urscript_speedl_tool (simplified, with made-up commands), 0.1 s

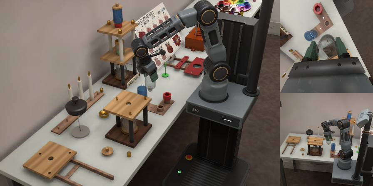R 30 932 1501, 28 94 19, 58 0 -82, 52. Base. Camera 2006, -1 57 82, 100 3 0

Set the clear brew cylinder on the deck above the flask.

speedl(in_tool([-0.100, 0.033, -0.195, -0.11, -0.02, 0.13]), a=5)
rq_move(124)
set_base([0.000, 0.000, 0.00])
